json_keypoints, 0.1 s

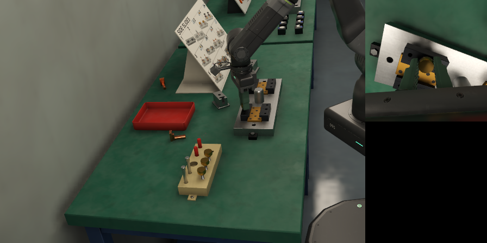R 408 -231 74, 0 0 -100, -20 -98 0, 24. Base. Camera 1015 976 830, -26 -82 -51, -91 38 -15
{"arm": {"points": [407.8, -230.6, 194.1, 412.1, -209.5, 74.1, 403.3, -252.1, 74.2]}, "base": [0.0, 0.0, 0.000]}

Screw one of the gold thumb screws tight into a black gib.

{"arm": {"points": [408.3, -230.3, 194.6, 414.0, -201.8, 74.6, 402.1, -259.1, 74.6]}}
